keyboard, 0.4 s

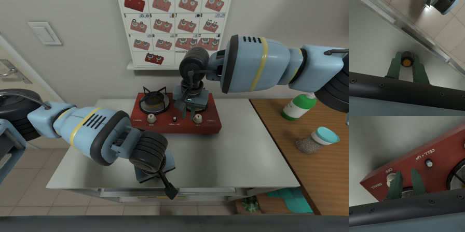R 53 360 307, 0 100 1, -97 0 26, 19. L -56 465 113, 0 100 0, -93 0 -38, 23. Base. Head 0 50. Camera 481, 0 76 64, 100 0 0

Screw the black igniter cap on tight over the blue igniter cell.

R> d83 r22 s26 L> d3 r19 w14 q1 x23
